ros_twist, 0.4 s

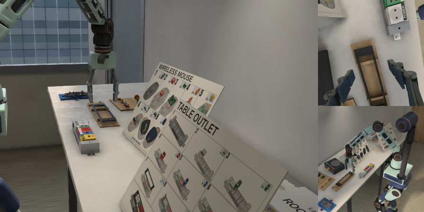R 455 264 103, 0 -1 -100, -100 1 0, 84. Base. Camera 142 -1212 502, 34 90 -27, 94 -34 3

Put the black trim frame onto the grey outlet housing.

twist: {linear: {x: 0.025, y: 0.064, z: -0.096}, angular: {x: 0.00, y: 0.00, z: 0.00}}
gripper: {position: 0.084}
cmd_vel: {linear: {x: 0.000, y: 0.000}, angular: {z: 0.000}}
